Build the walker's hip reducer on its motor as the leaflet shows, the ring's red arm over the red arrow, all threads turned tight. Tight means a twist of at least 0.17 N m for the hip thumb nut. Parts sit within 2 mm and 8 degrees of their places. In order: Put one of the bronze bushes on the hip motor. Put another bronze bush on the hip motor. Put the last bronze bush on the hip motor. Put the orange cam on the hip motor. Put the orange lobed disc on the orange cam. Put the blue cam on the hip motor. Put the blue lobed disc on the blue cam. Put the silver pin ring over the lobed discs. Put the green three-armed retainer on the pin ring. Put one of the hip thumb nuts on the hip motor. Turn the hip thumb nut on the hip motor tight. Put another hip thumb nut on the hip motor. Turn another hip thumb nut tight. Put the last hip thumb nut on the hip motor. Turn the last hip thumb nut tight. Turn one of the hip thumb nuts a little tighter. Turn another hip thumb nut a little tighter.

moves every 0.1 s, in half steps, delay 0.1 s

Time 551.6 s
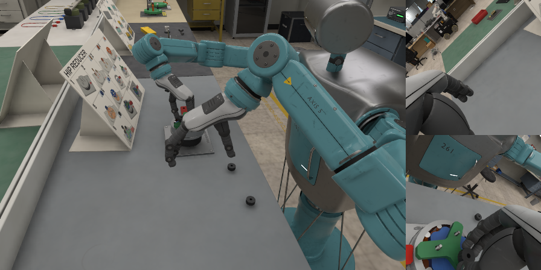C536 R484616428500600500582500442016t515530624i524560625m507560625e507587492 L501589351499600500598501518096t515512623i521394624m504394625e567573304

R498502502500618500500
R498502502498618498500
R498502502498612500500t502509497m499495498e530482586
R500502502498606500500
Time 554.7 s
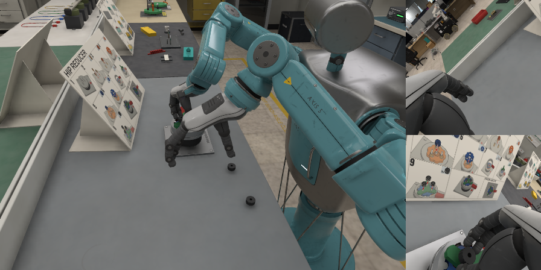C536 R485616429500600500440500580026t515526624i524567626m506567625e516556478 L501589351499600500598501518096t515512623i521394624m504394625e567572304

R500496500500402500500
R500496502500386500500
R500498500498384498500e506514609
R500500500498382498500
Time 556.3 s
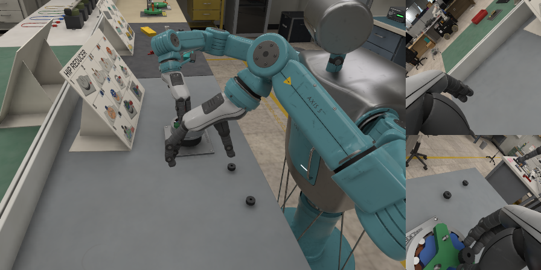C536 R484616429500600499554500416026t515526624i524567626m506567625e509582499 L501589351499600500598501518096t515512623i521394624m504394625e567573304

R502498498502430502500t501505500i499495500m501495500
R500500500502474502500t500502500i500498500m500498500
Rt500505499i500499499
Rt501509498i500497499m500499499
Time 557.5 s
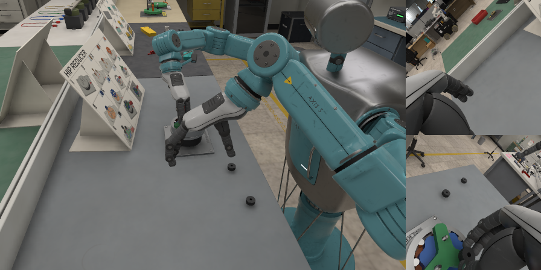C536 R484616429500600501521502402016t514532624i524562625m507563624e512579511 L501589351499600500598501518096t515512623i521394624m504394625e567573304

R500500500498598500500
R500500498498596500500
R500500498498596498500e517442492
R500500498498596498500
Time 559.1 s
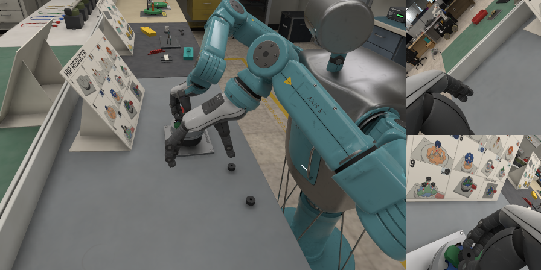C536 R485616428500600500440500580015t514532624i524562625m506562624e518552476 L501589351499600500598501518096t515512623i521394624m504394625e567572304

hold
R500500500500500500500
hold
hold
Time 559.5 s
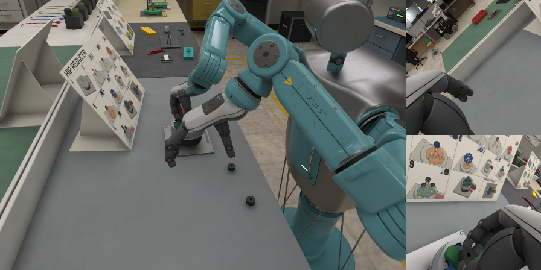C536 R485616428498600500440499580015t514532624i524562625m506562624e518552476 L501589351499600500598501518096t515512623i521394624m504394625e567572304

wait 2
Rt502507498i499497499m500498499
Rt500499500i500499500m500499500
Ri500501500m500501500
Rt500499500i500502500m500502500
Rt500499500i500503500m500503500
Rt500499500m500503500
Rt500499500m500501500
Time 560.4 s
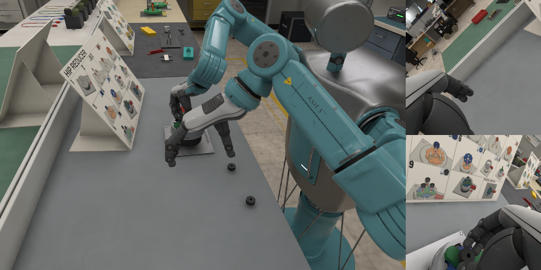C536 R485616428499600500440499580022t514529624i524565625m506565624e518552477 L501589351499600500598501518096t515512623i521394624m504394625e567572304

hold
R500500500500474498500t500499500
R498500500502428498500t501498500i500501500m500501500
R498500502500394498500m500501501e502492591
R500500502500384500500i500501500m501502501
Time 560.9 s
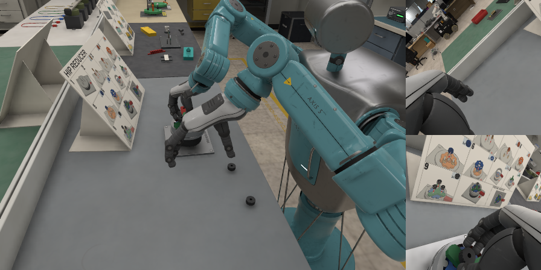C536 R484616428500600500423500563023t514528624i524566625m506565624e518552482 L501589351499600500598501518096t515512623i521394624m504394625e567572304

R500498502500382500500
R500500500500382500500i500501500e506534611
R500500500498386500500
R500500500498394498500
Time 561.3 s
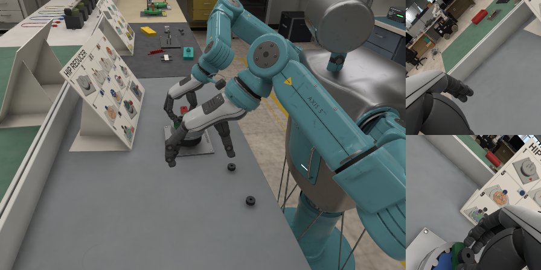C536 R484616429500600501404500472026t515527624i524567625m507567625e519558510 L501589351499600500598501518096t515512623i521394624m504394625e567573304

R498500500500402498500e504544558
R498500500500406500500
R498500498498408500500
R496500501498408498500
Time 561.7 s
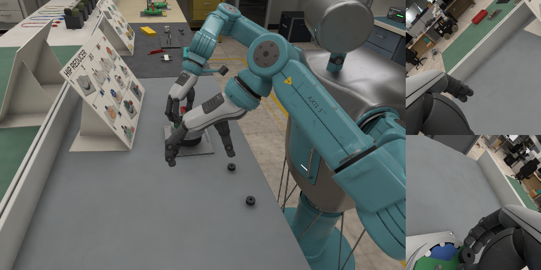C536 R485616429500600501440501420026t515527624i524567625m507567625e519565518 L501588351499600500598501518096t515512623i521394624m504394625e567572304

R496500501500406498500
R500500500500400500500
R502502498500392500500
R500502498500386500500
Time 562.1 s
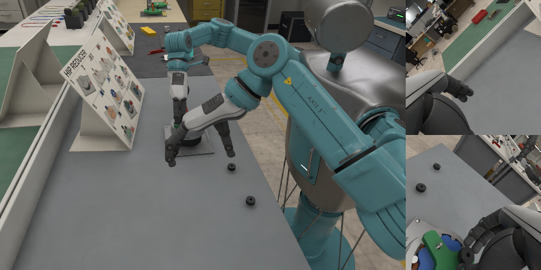C536 R484616429500600500506500400026t515527624i524567625m507567625e514576514 L501589351499600500598501518096t515512623i521394624m504394625e567572304

R500502498500382500500e471512388
R502500498500392502500t500503500i500498500m500497500
R502498498502434502500t500504500i500496500m500495500
Rt500504500
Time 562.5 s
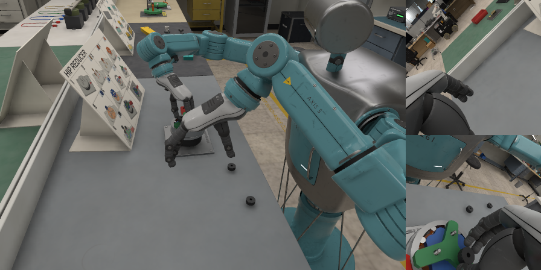C536 R484616428500600499581499442024t515528624i524566625m507566625e508581490 L501589351499600500598501518096t515512623i521394624m504394625e567572304

R500500502502496502500t500501500i500501500m499500500
Rt500504499i499500500m500499499
Rt501509497i499497499m500497498
Rt502515495i499494498m500494497
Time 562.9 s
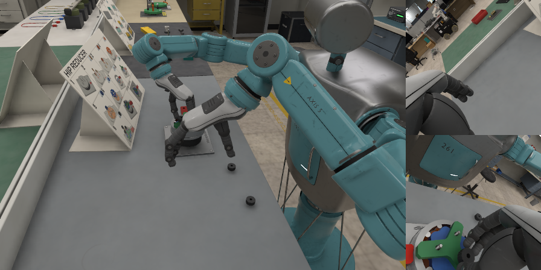C536 R484616428500600500584500446020t515529624i524565625m506563625e508581489 L501589351499600500598501518096t515512623i521394624m504394625e567572304

R500500500
R500500500500512500500i499495499m499494498
R500500500500554500500t501513497
R500500500500596500500e517492603
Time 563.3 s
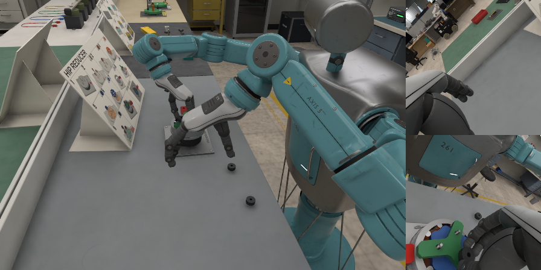C536 R484616428500600500579500439015t516532623i523563625m506561624e508581494 L501589351499600500598501518096t515512623i521394624m504394625e567572304

R500500500500614500500m500496499
R500500500500616500500
R500500500498608500500e536460576
R500500500498602500500
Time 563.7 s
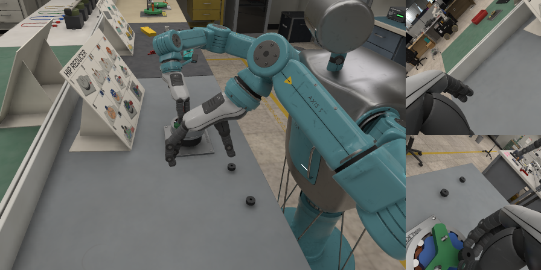C536 R484616429500600501519501402015t515532624i523563625m506561624e513578511 L501588351499600500598501518096t515512623i521394624m504394625e567572304

R500500498498596500500e531438530
R500500498498592500500
R500500498498592498500
R500500498498596498500
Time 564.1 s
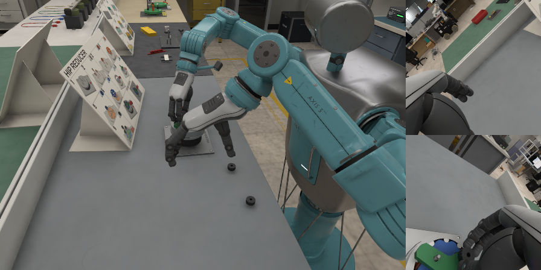C536 R484616429500600501450501413015t515532624i523563625m506561624e519565518 L501588351499600500598501518096t515512623i521394624m504394625e567572304

R500500498498598500500e504446448
R500500498500604500500
R498500498500612500500e497452403
R498500498502618500500
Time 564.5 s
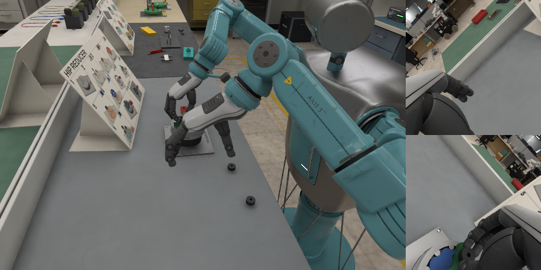C536 R485616429501600499402501478015t514532624i523562625m506561624e520552503 L501588351499600500598501518096t515512623i521394624m504394625e567572304

R498500500502620500500
R498500500502620500500e497492384
R498500500502618500500
R500500500502586502500
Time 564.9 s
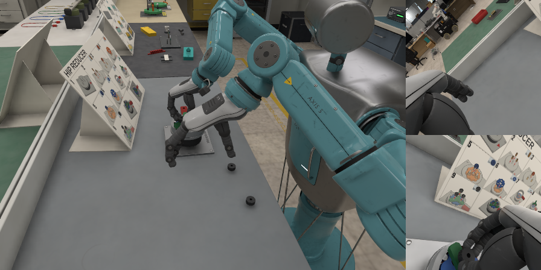C536 R485616428500600499420501561015t514531624i523562625m506561624e520550480 L501588351499600500598501518096t515512623i521394624m504394625e567572304

R500500500502538500500
hold
hold
Rt503512496
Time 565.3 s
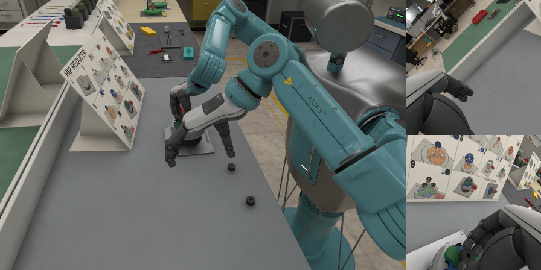C536 R484616428499600500439500580016t514531624i523562625m506561624e519551476 L501589351499600500598501518096t515512623i521394624m504394625e567572304

Rt501505498i500498499m500498499
Rt500499500i500501500m500501500
hold
Rt500499500i500502500m500502500
Rt500499500i500503500m500503500
Rt500498500i500503500m500503500
Ri500501500
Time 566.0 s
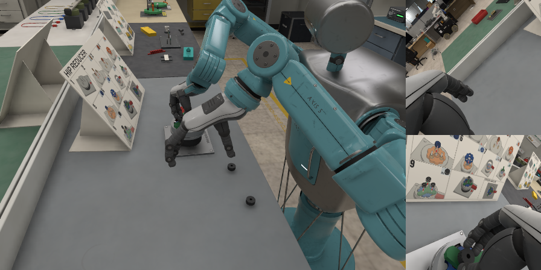C536 R484616428500600500440500580021t513528624i523565625m506564624e519551476 L501589351499600500598501518096t515512623i521394624m504394625e567572304

hold
R500500500500466500500t501499500i500501500m500501500
R500502500500420500500i500501501m500502501e505484564
R500500502500392500500t501499500
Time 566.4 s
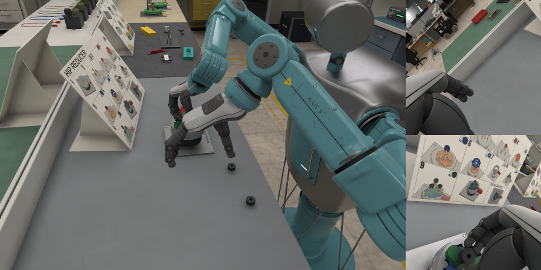C536 R484616428500600500426500568024t514527624i523566625m506566624e519551478 L501589351499600500598501518096t515512623i521394624m504394625e567572304

R500500502500384500500i500501500
R500500500500382500500t501500500e503522616
R500500500500382498500
R500498500500388500500e505542597
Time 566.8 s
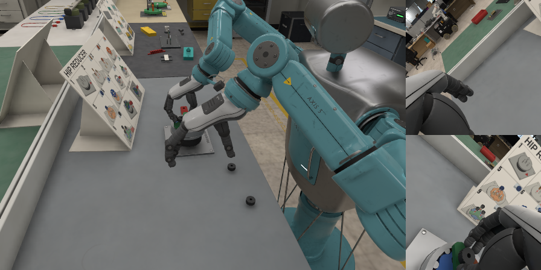C536 R485616428500600501401500488026t515526624i523567625m506567625e520551500 L501589351499600500598501518096t515512623i521394624m504394625e567572304

R498500500498396500500
R500500500498402498500
R498502500500406498500
R496500499498410498500e481572518
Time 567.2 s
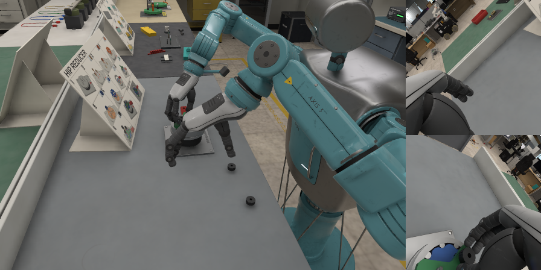C536 R485616429500600501436501423026t515526624i523567625m506567625e520561516 L501589351499600500598501518096t515512623i521394624m504394625e568572304

R498500500498408498500
R498502502500404500500
R500500500500398500500
R500500498500390500500
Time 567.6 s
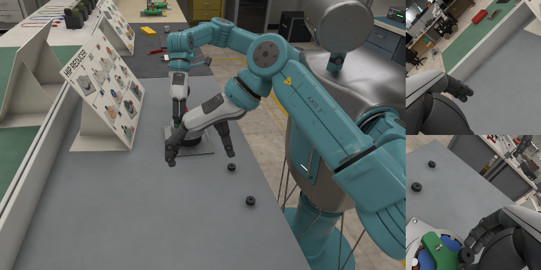C536 R484616429500600500500500400026t515526624i523567625m506567625e515575516 L501588351499600500598501518096t515512623i521394624m504394625e567572304

R500502498500384500500
R500502498502382502500e472510383
R502500498502400502500t500504500i501497500m500495500
R502500498502444500500t500505500
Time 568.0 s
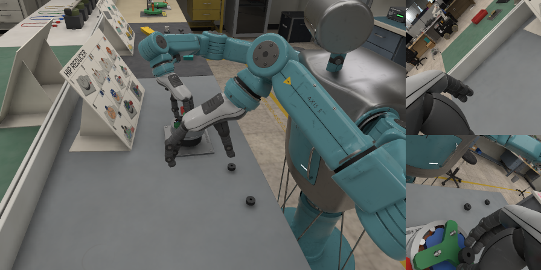C536 R484616428500600499579499439024t515527624i524567625m506566625e508581492 L501589351499600500598501518096t515512623i521394624m504394625e567572304

Ri500497500
Rt500501500i500501501m500499500
Rt501504499i499500500m500498499
Rt501508498i499498499m500497498
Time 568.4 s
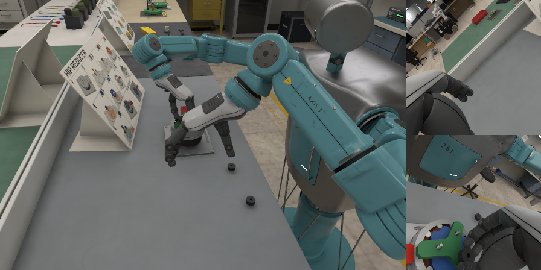C536 R484616428500600500584499445019t515529624i524565625m506562625e508581489 L501589351499600500598501518096t515512623i521394624m504394625e567572304

R500500500500518502500t501506498
R500500500500562502500t501507498i500497499m500497499e508496572
R500500502500600500500t501508498
R500500502500616500500t502509498i500497500m500497500e529484611
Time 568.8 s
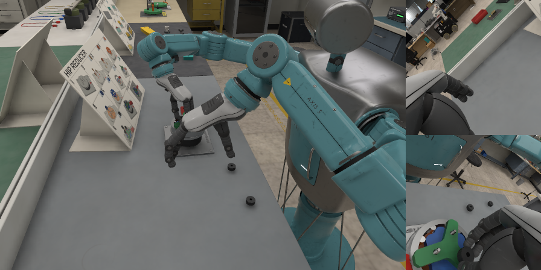C536 R484616428499600501555501417016t514531624i524563625m506561624e509581501 L501589351499600500598501518096t515512623i521394624m504394625e567573304

R502498502498616500500t502511497i499496499m500496499
R502498500496608501500t503512497i499495499m500495498e538456576
R502500500496602499500t503513496i499494498
R502500500498596498500t503514496m500495498
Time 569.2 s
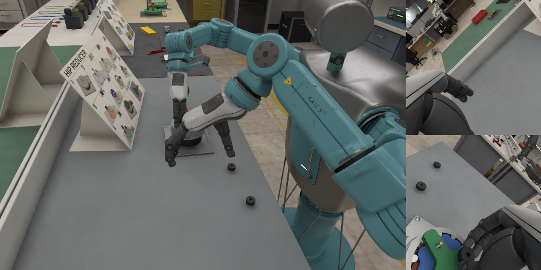C536 R484616429500600501478501402015t514532624i523563625m506560624e516572517 L501589351499600500598501518096t515512623i521394624m504394625e567572304

R502500500498592500500e524440505
R502498498498592500500t504514496
R502498498500596500500
R502500498500598500500
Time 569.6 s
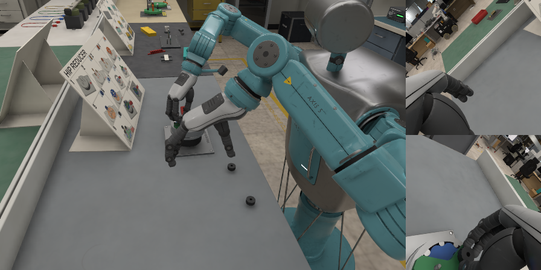C536 R484616429501600500421501439015t514532624i523563625m506560625e520561515 L501589351499600500598501518096t515512623i521394624m504394625e567572304

R502500498500606502500e496450421
R499500496500614502500
R499498496500618502500e495462387
R499498496500620502500
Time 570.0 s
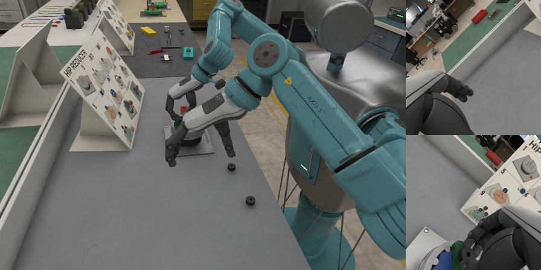C536 R485616429501600500401501515015t514532624i523563625m506560625e519552497 L501588351499600500598501518096t515512623i521394624m504394625e567572304

R497500496502620502500e499490386
R498500498502614502500e506496397
R498498498502574502500
R498498498500530502500
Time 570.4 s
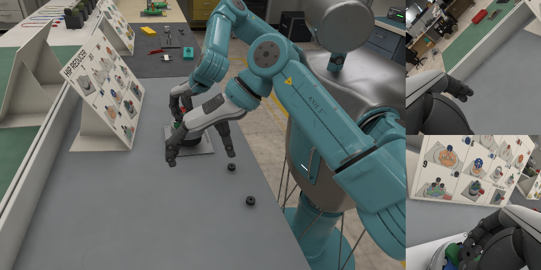C536 R485616428501600500438500578015t514532624i523563625m506560625e519551477 L501589351499600500598501518096t515512623i521394624m504394625e567572304

hold
hold
Rt504511497i499495499m500496498
Rt501504499i500498499m500498499
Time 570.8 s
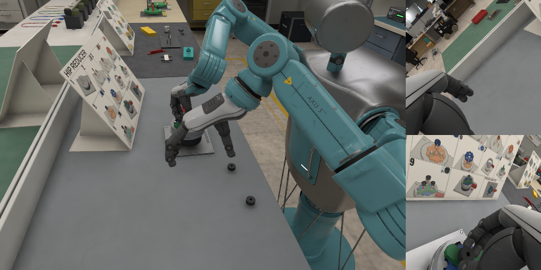C536 R485616429500600500440500580015t514532624i523563625m506560625e519551476 L501588351499600500598501518096t515512623i521394624m504394625e567572304

Rt500499500i500501500m500501500
Rt500499500i500501500m500501500
Rt500499500i500502500m500502500
Rt500498500i500503500m500503500
Ri500502500
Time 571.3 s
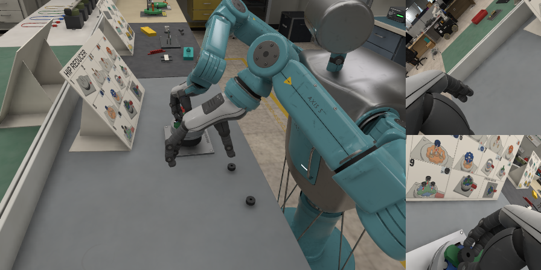C536 R485616428500600500440500580020t514529624i524566625m506563625e519551476 L501589351499600500598501518096t515512623i521394624m504394625e567572304

Rt501498500i500499500
R500500500502494500500
R498500500500456500500i500499500m500502500
R498500500500412500500i500501500m500503500e502488571
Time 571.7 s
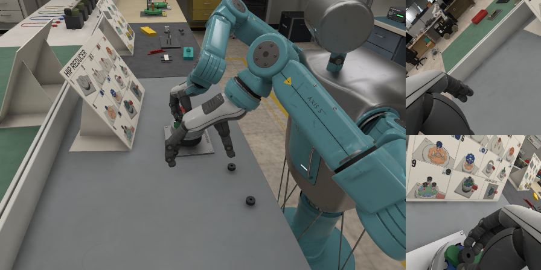C536 R484616428500600500430500571023t514527624i524565625m506565625e519551479 L501589351499600500598501518096t515512623i521394624m504394625e567572304

R500500502500388500500t501499500
R500500502500384500500i500502500e502510610
R500500500500384498500e505522613
R500500500500384498500
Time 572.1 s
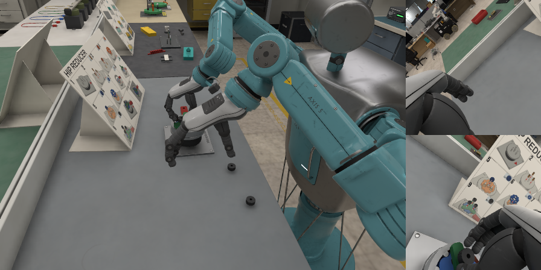C536 R484616428500600501400500495026t515527624i524567625m506567625e520552501 L501589351499600500598501518096t515512623i521394624m504394625e567572304

R500500502498390500500e505548595
R500502502498396500500
R498500500500402500500
R498500498500408498500
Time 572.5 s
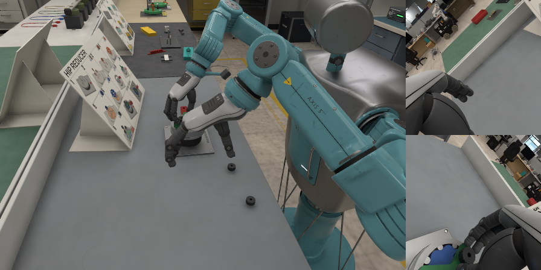C536 R485616429499600501433500426026t515526624i524567625m506567625e520562517 L501589351499600500598501518096t515512623i521394624m504394625e567573304

R498500498498410498500e478574511
R498500500498406498500
R498502502500404500500
R500502498500398500500
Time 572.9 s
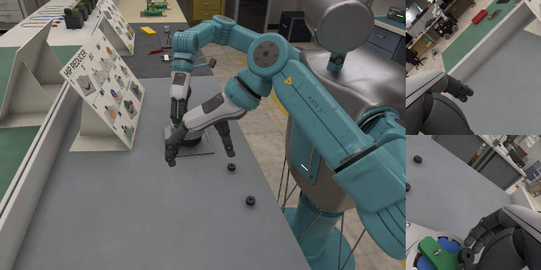C536 R484616429500600500486500401026t515526624i524567625m506567625e516573518 L501588351499600500598501518096t515512623i521394624m504394625e567572304

R500502498500388500500
R500502498500382500500
R500500498500382502500e474504381
R502500498502408502500t500505500i500497500m500496500
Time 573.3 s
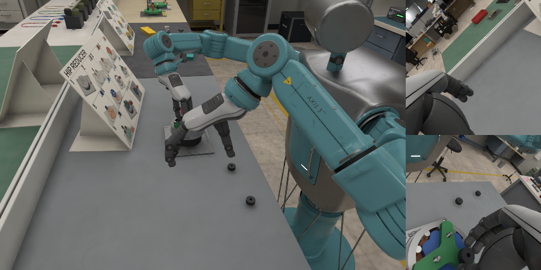C536 R484616428500600499571499430026t515526624i524567625m506567625e508582496 L501589351499600500598501518096t515512623i521394624m504394625e567572304

R502498500502454502500
R500500502m500496500
Rt500499500i500497501
Rt500501499i500501500m500501500
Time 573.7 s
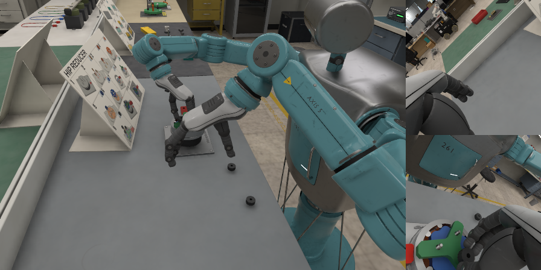C536 R484616428500600499584499445020t515529624i524564625m506563625e508581489 L501588351499600500598501518096t515512623i521394624m504394625e567572304

Rt501506498i500499499m500499499
Rt501514496i499496498m500495498
Rt501517496i499494499m500493498
Rt501515496
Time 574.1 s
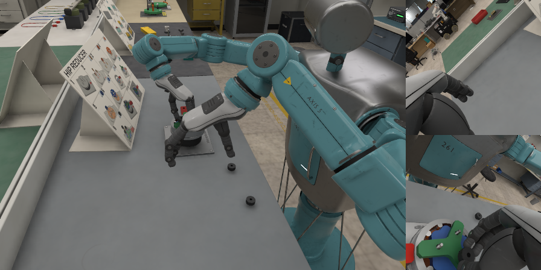C536 R484616428500600500584500445016t515532624i523563624m506562624e508581489 L501589351499600500598501518096t515512623i521394624m504394625e567572304

hold
R502500500500526500500
R500500500500572500500e510496580
R500500500500606500500
R500500500500616500500
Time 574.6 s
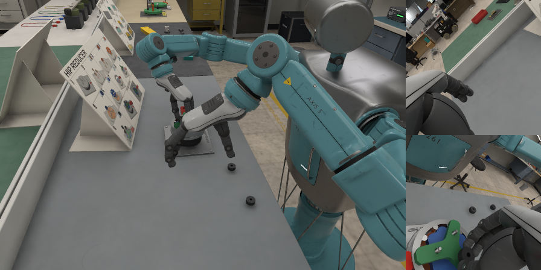C536 R484616428499600501560501420015t515532624i523563625m506561625e510580503 L501588351499600500598501518096t515512623i521394624m504394625e567572304

R500500500498614500500e535472593
R500500500498606500500e536452568
R500500500498600498500
R500500500498594498500e525442521
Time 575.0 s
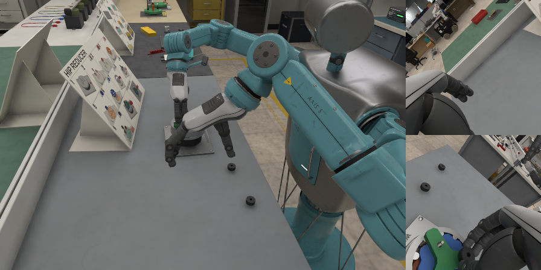C536 R484616429499600501492501400015t515532624i523563625m506561625e515575516 L501589351499600500598501518096t515512623i521394624m504394625e567572304

R500500498498592500500
R500500498498592500500
R500500498498596500500
R500500498500600500500e498450441
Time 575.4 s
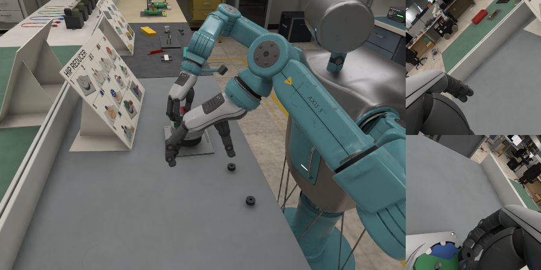C536 R485616429500600501431500428015t514532624i523563625m506562625e520563517 L501588351499600500598501518096t515512623i521394624m504394625e567572304

R500500498500608500500
R498500498500616500500e494456399
R498500498500620500500t503514496i499495498
R498500500502620500500e497480384
